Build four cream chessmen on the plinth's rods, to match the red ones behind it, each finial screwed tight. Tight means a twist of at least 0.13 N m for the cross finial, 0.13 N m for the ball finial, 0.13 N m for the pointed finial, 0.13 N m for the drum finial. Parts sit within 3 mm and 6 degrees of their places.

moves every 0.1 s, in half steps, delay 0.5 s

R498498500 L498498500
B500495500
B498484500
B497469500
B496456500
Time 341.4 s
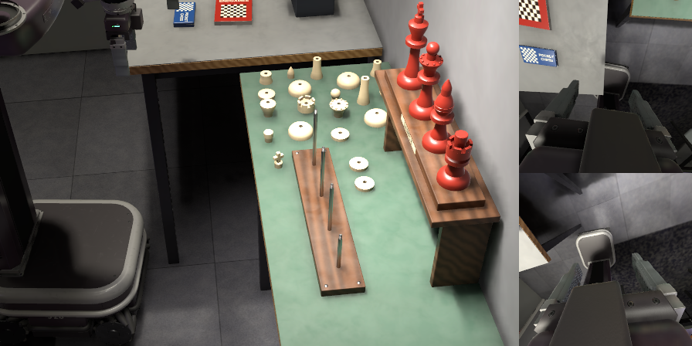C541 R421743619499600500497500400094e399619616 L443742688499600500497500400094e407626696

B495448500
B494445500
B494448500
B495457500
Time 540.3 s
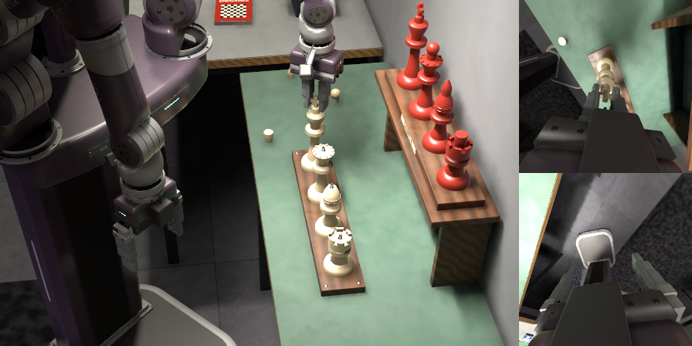C541 R449743478499600500436500423094e430619490 L523746579500600500583500444023e497623581

L497498500500610500500
L497498500502612499500
L497498500502612499500
L497498500502610499500
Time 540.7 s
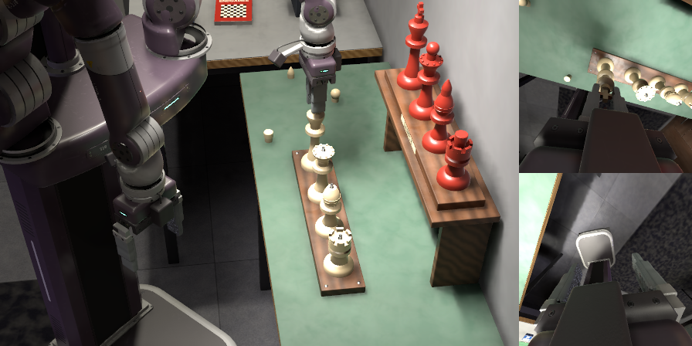C541 R449742478499600500436500423094e430619490 L523746579500600500512500401023e497623581

L497498500502612499500
L497498500502612499500
L497498500502612499500
L497498500502612499500
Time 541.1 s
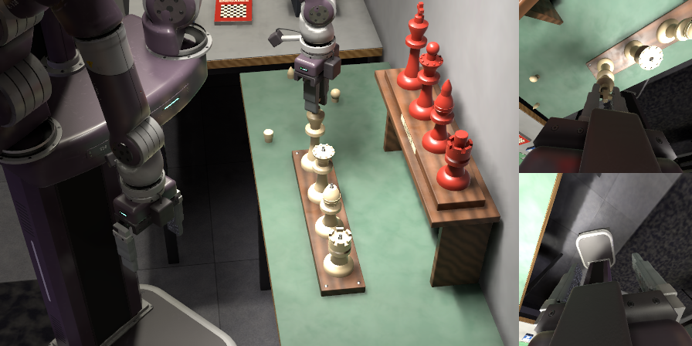C541 R449742478499600500436500423094e430619490 L523746579500600500434500425023e497624581

L497498500500612500500
L497498500500612500500
L497500500500608500500
L497498500502592499500
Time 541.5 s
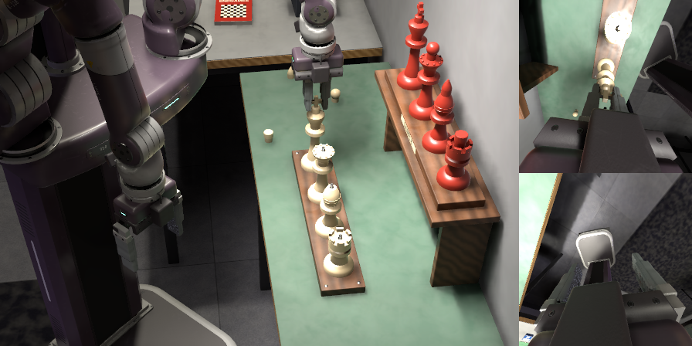C541 R449742478499600500436500423094e430619490 L523746579500600500400500498023e497624581

L497498500502570499500
L496498501500540500500
L496498501500514500514
hold
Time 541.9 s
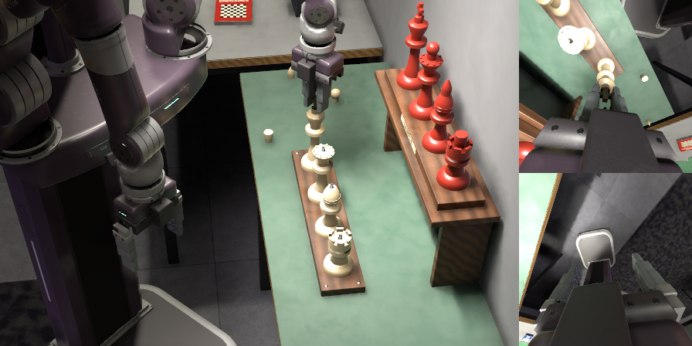C541 R449743478499600500436500423094e430619490 L523746579500600500432500573023e498624581

L497498500
hold
L498498501500496500500
L498498501500472500500
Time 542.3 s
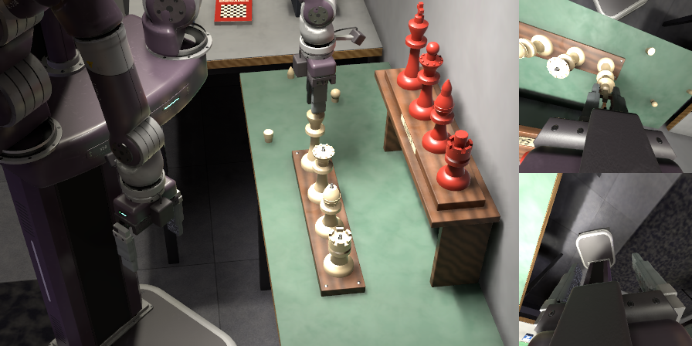C541 R449743478499600500436500423094e430619490 L523746579500600500479500598023e497624581

L497498500499444498500
L497500500499418498500
L498498501498398501500
L500498500498390501500
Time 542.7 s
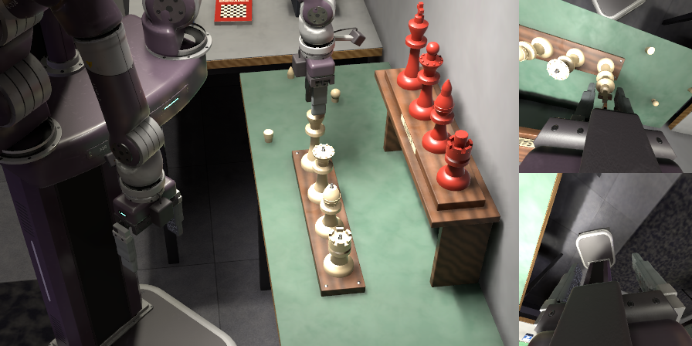C541 R449743478499600500436500423094e430619490 L523746579500600500480500598037e497624581

L499498498500388500500
L497498500500388500500
L497498500500388500500
L498498501500386500500
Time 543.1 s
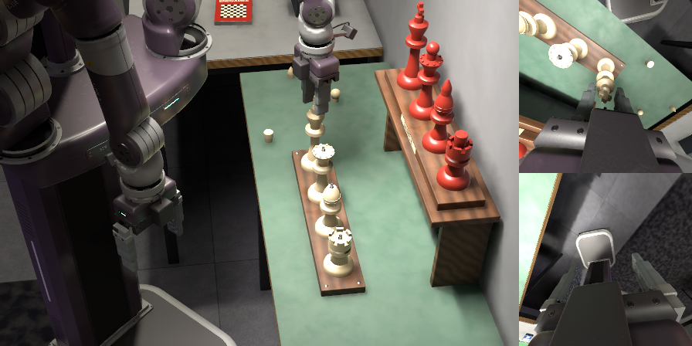C541 R449743478499600500436500423094e430619490 L523746579500600500444500583037e497624581

L498498501500390500500
L498498501498390501500
L497500500497388500500
L497500500500388500500
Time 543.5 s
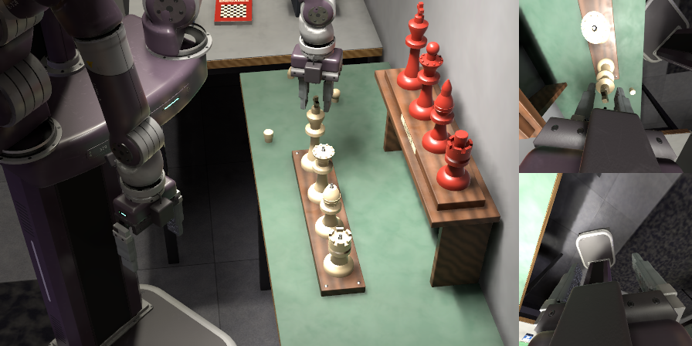C541 R449743478499600500436500423094e430619490 L523746579500600500401500515037e497624581

L497498500500390500500
L498498501500388500500
L498498501500386500500
L497498500499388498500
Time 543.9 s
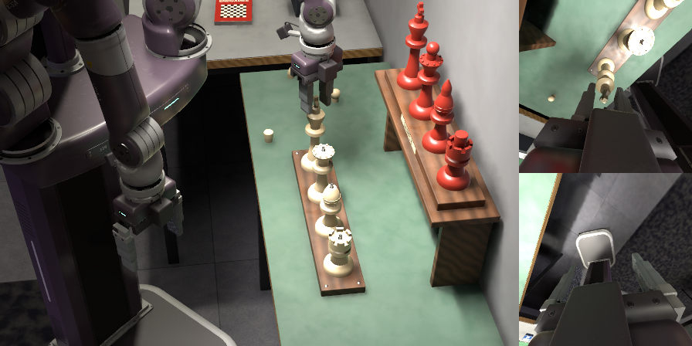C541 R449743478499600500436500423094e430619490 L523746579500600500423500436037e498624581

L497498500499390498500
L497498500498390501500
L500498500498388501500
L498498501500390500500
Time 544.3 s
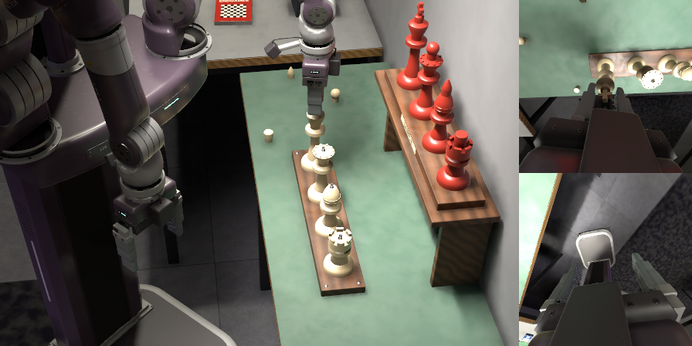C541 R449743478499600500436500423094e430619490 L523746579500600500497500400037e498624581

L497498500500392500500
L497498500499406498500
L497498500499428498500
L497498500500460500500
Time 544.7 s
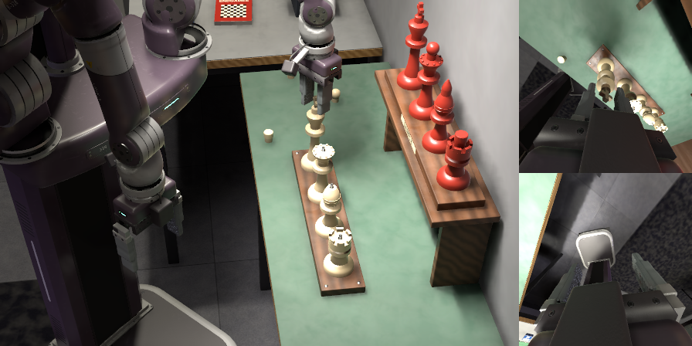C541 R449743478499600500436500423094e430619490 L523746579500600500573500431037e498624581

L498498501500488500463
hold
hold
hold
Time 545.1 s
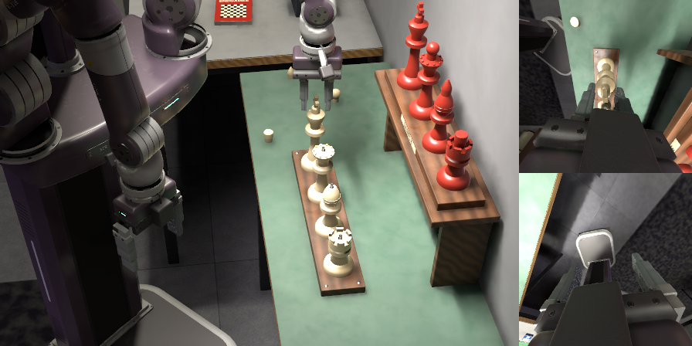C541 R449743478499600500436500423094e430619490 L523746579500600500600500503037e498623581

hold
hold
L497500500500528500500
L497500500502558499500
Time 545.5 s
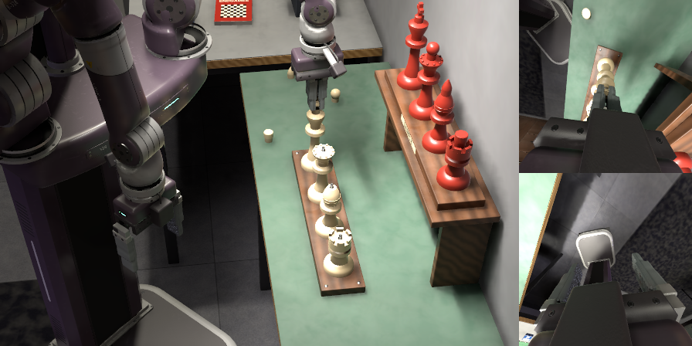C541 R449742478499600500436500423094e430619490 L523746579500600500598500520007e498623581

L497500500502584499500
L497500500502604499500
L497500500502612499500
L497500500502612499500
L497500500502612499500
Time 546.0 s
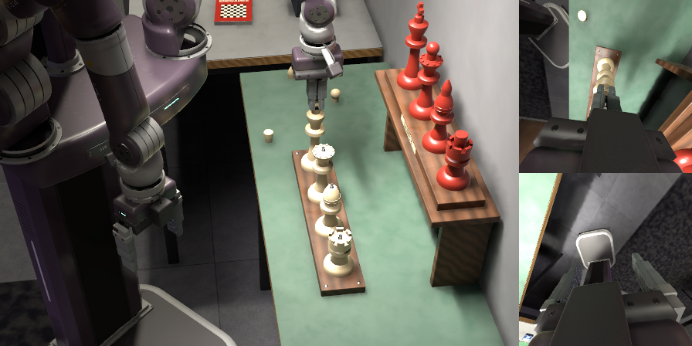C541 R449743478499600500436500423094e430619490 L523746579500600500600500506007e498623581

L496500501502614499500
L496500501502614499500
L496500501502612499500e497504500
L496500501502612499500
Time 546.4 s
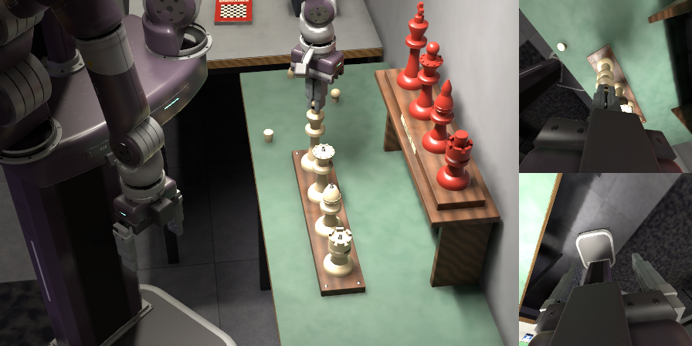C541 R449743478499600500436500423094e430619490 L523746579500600500577500436007e498623581

L496500501500614500500
L496500501500612500500
L496500501500610500500
L496500501502612499500
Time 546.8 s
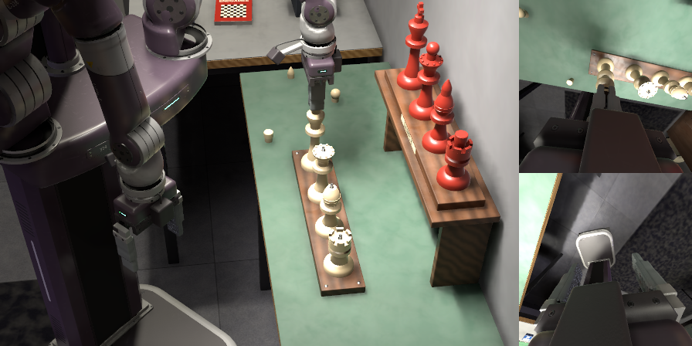C541 R449743478499600500436500423094e430619490 L523746579500600500503500400007e498623581

L496502501502614499500
L496502501500612500500
L496502501500610500500
L496502501500612500500
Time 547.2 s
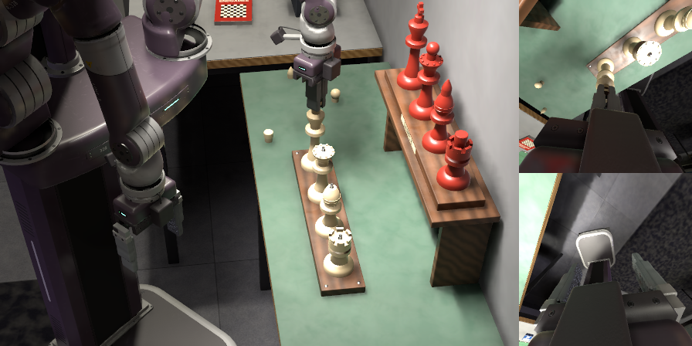C541 R449743478499600500436500423094e430619490 L523746579500600500427500431007e498624581

L496502501502614499500
L496502501502612499500
L497502500500610500500
L497502500500594500500
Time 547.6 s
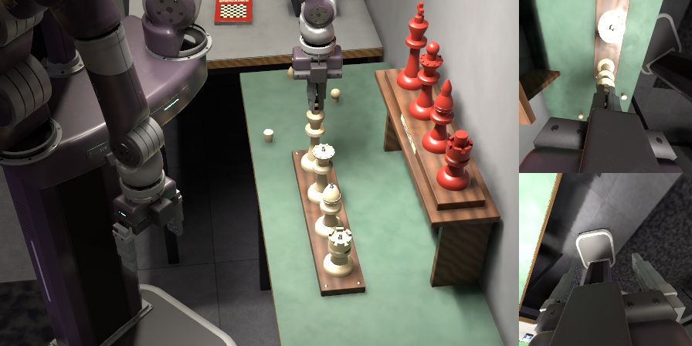C541 R449743478499600500436500423094e430619490 L523746579500600500400500508007e498624581

L497502500500572500500
L497500500500542500500
L497500500499514498530
hold
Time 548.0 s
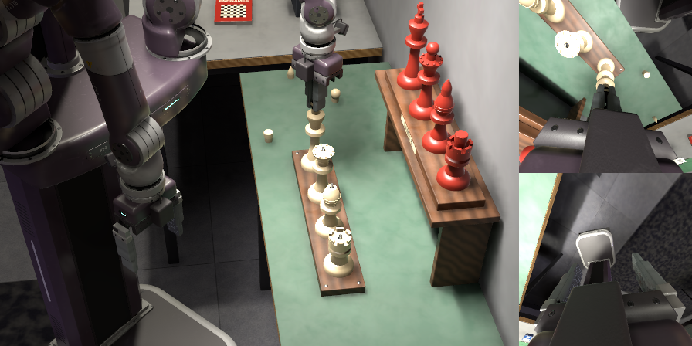C541 R449743478499600500436500423094e430619490 L523746579500600500440500580007e498624581

L497500500500500500500
hold
hold
L498500501
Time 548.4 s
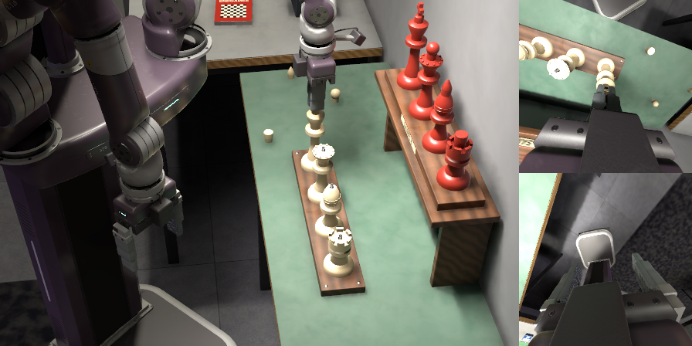C541 R449743478499600500436500423094e430619490 L523746579500600500480500598007e498624581

L498500501500494500500
L498498501500472500500
L497498500500444500500
L497498500500416500500
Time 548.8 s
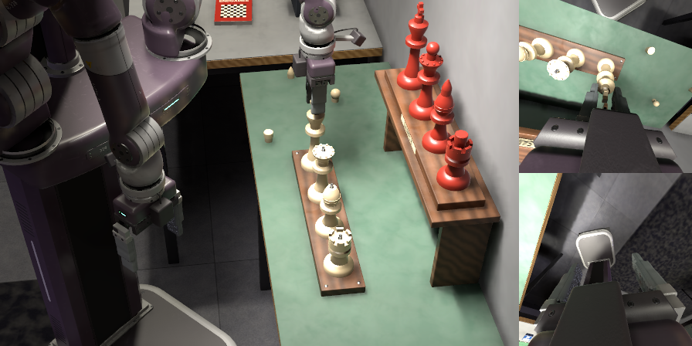C541 R449743478499600500436500423094e430619490 L523746579500600500480500598037e498624581

L497498500500398500500
L498498501500390500500
L498498501500388500500
L497498500500388500500
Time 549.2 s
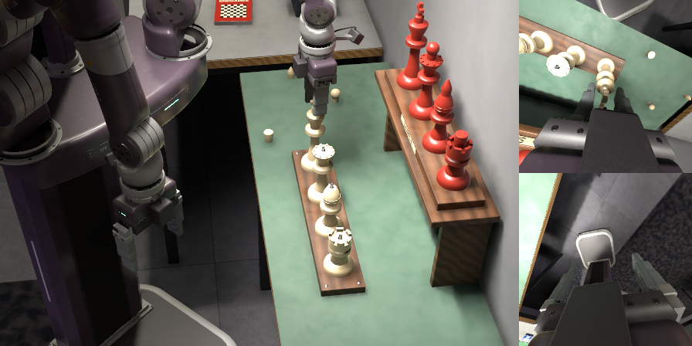C541 R449742478499600500436500423094e430619490 L523746579499600500466500594037e498624581

L497498500500388500500
L497498500500388500500
L498500501500388500500
L498500501500390500500
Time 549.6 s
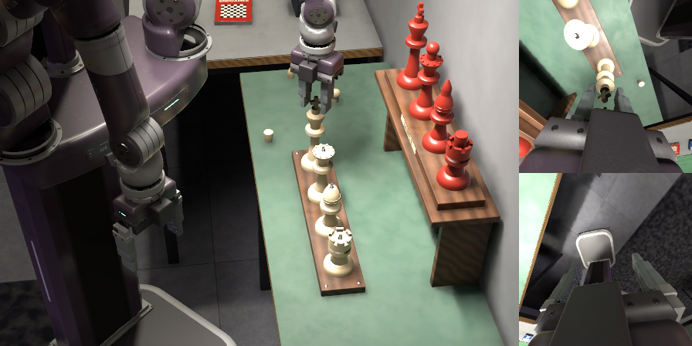C541 R449743478499600500436500423094e430619490 L523746579500600500410500544037e498624581

L497498500500388500500
L497498500499388498500
L497498500499390498500
L498498501498390501500
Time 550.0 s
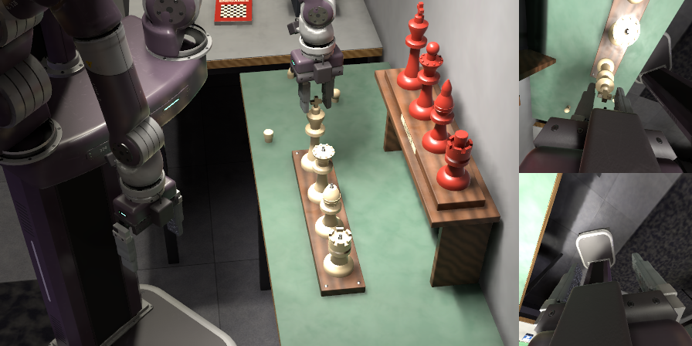C541 R449743478499600500436500423094e430619490 L523746579500600500407500463037e498624581

L498498501498390501500
L497498500500388500500
L497498500500388500500
L497498500499388498500
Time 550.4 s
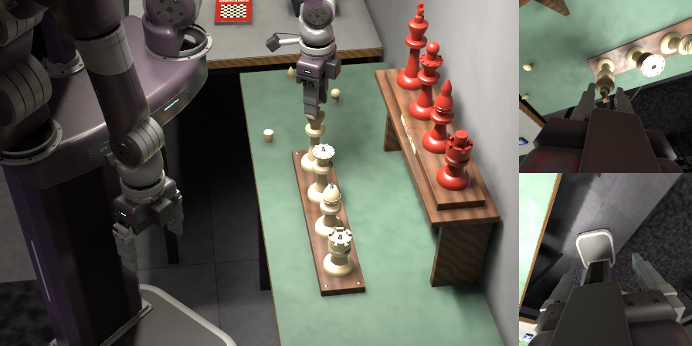C541 R449743478499600500436500423094e430619490 L523746579500600500466500406037e498624581

L497498500499388498500
L498498501500390500500
L498500501498394501500
L497500500499408498500
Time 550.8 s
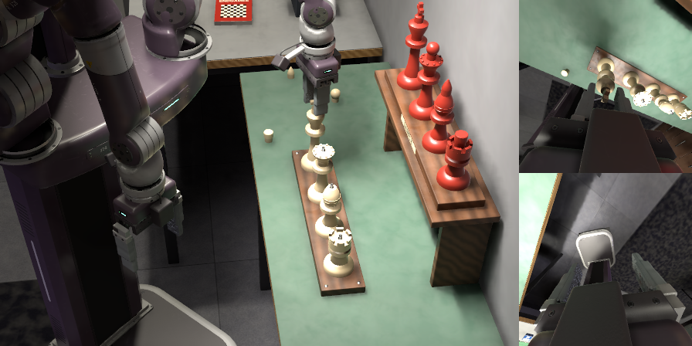C541 R449743478499600500436500423094e430619490 L523746579500600500547501412037e498624581

L497498500499428498500
L497496500500460500500
L498498501500486500480
hold
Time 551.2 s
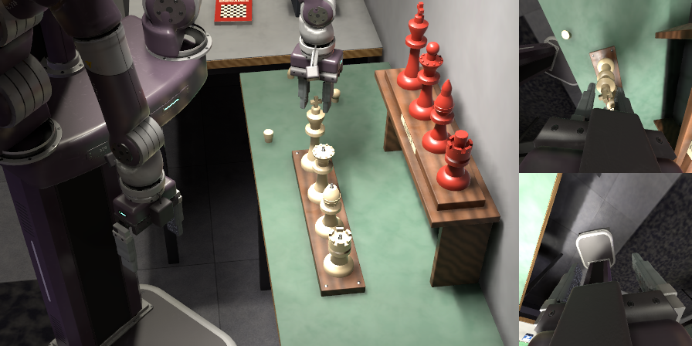C541 R449743478499600500436500423094e430619490 L523746579500600500597500476037e498624581

hold
hold
hold
L497498500500502500492
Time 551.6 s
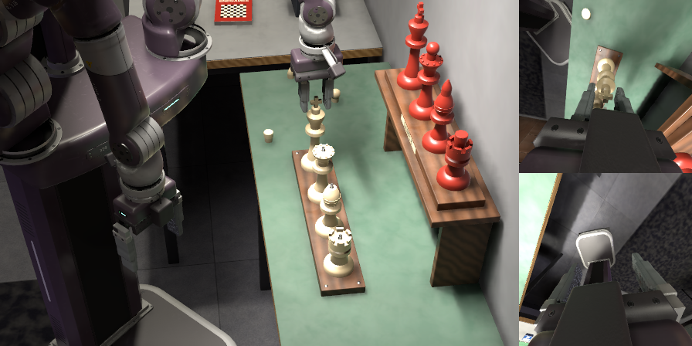C541 R449743478499600500436500423094e430619490 L523746579500600500598500520037e498624581

hold
L497498500500500500500
hold
L497498500500504500500
L497498500500528500500
L497498500500556500500
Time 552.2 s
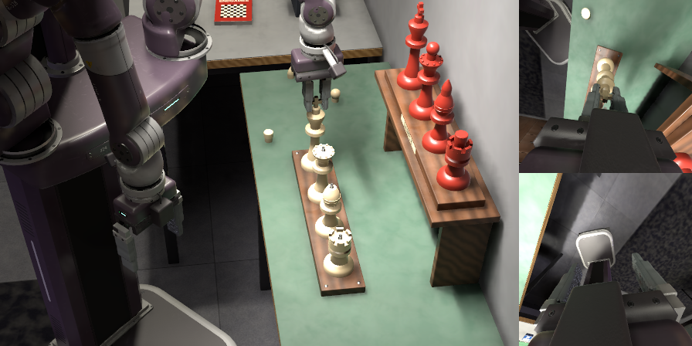C541 R449743478499600500436500423094e430619490 L523746579500600500598500520023e498624581

L497498500500582500500
L497498500500598500500
L497498500502608499500
L497498500502610499500
L497500500500608500500
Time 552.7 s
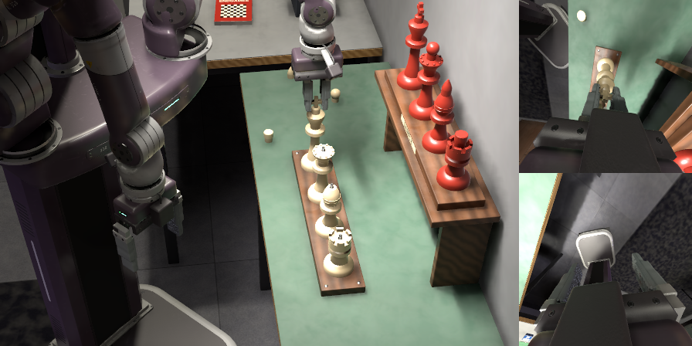C541 R449743478499600500436500423094e430619490 L523746579500600500600500499023e498624581

L496500501500604500500
L496500501500580500500
L496498501500552500500
L496498501500538500500
